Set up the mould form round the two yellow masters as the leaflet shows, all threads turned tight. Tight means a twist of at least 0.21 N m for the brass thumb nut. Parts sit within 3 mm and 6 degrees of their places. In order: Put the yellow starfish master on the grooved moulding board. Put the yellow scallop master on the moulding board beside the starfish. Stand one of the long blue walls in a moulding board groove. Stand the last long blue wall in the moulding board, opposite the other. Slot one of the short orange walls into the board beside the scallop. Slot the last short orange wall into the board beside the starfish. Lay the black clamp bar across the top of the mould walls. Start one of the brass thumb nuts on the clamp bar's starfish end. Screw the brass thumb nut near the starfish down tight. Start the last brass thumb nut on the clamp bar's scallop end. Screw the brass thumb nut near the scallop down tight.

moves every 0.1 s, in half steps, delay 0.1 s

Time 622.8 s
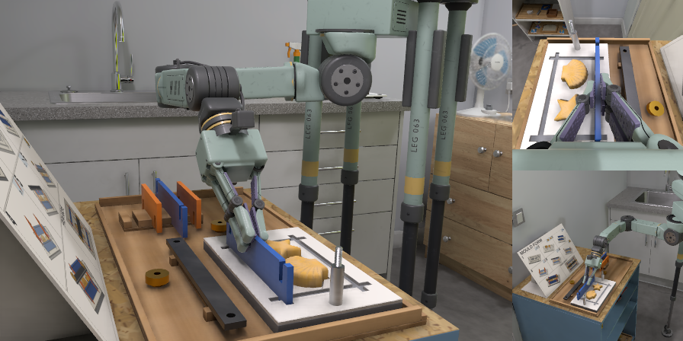C512 R498556409526568432407499463008e457520537

hold
R500502500502500500510
hold
hold
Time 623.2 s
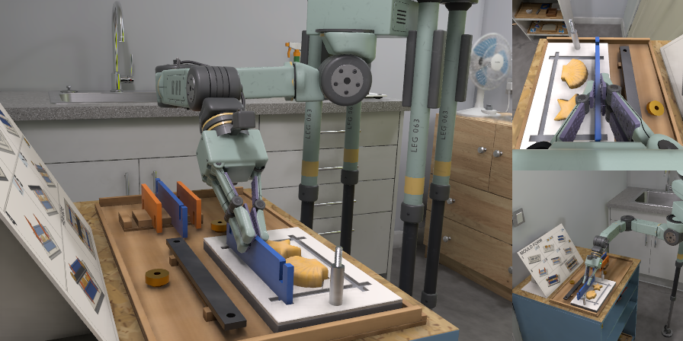C512 R498557409526569432407499463011e457520537

hold
R498482502
R493454509
R482442529
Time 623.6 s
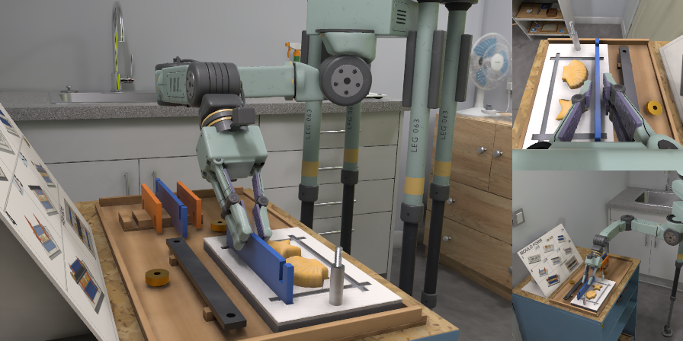C512 R498554409526569432407499463018e457519537

R466450558
R453468578502498500500
R444484587504498499500
R444496589
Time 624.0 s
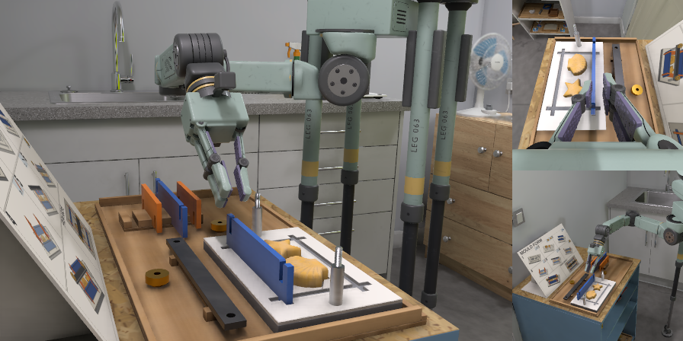C512 R490544423526569433407499462018e456515549

R444500589502500500500
R445500591502500500500
R445500591504500499500
R445500591
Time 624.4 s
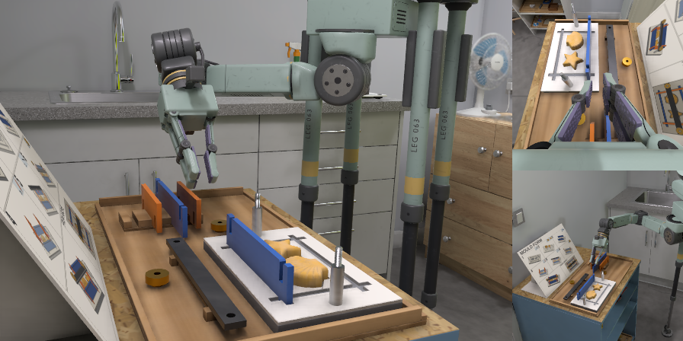C512 R478544443526570434407499463018e459519569

R443498591
R446502587504498499500
R451508580
R462514560
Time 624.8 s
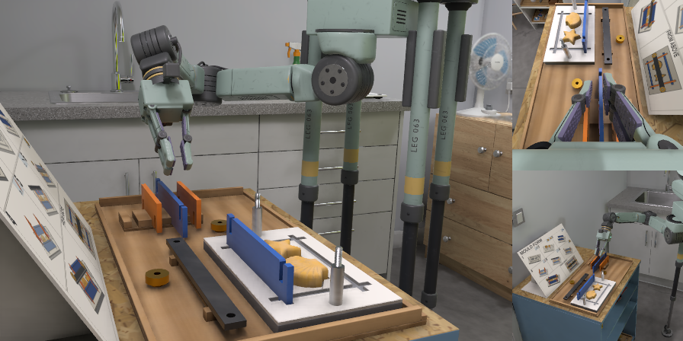C512 R466544462526572435407500462018e466523586

R480520531502500500500
R493524509
R498522502
R500514500
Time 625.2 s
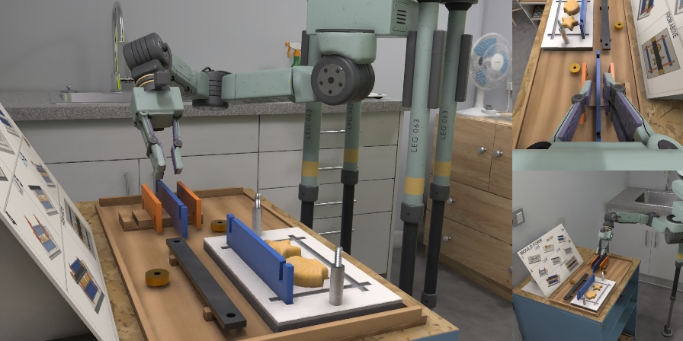C512 R462548468526572436407501462018e469526592

hold
hold
hold
R500518498
R499534496
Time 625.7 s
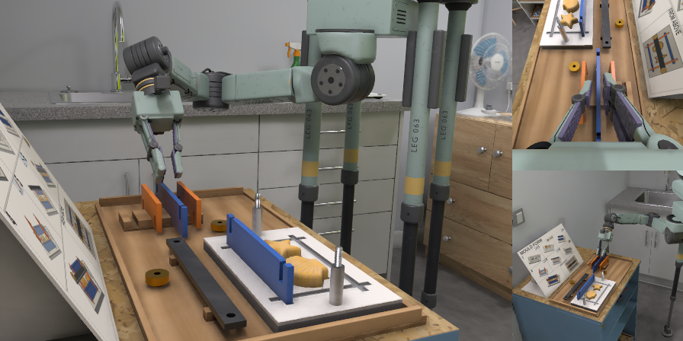C512 R462549468526572436407501462018e470527592

R500542498
R500540500
R500522500
R500508500
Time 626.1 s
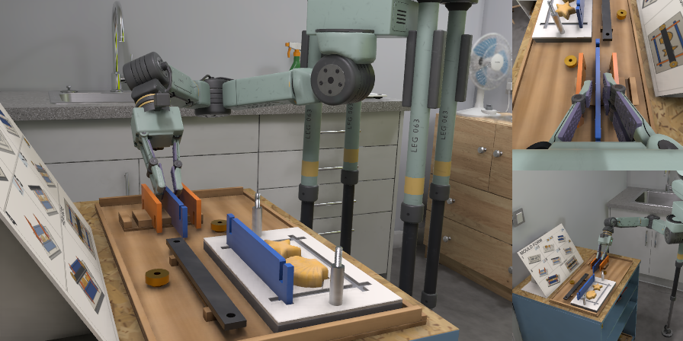C512 R462558468527572436407501462018e470532592

hold
R500500500500500500482
hold
hold
